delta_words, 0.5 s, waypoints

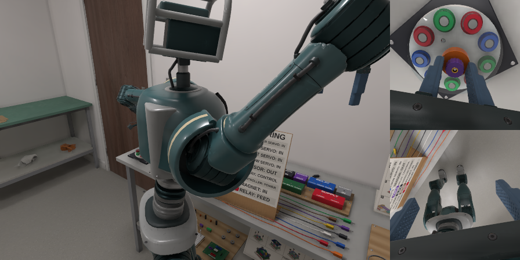R 353 145 602, 0 100 0, 21 0 -98, 110. L -295 635 1334, 1 100 0, -7 0 100, 32. Base. Camera 701, 0 37 93, 100 0 0

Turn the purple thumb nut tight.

R right 0 L up 3 ccw 48 B500500500
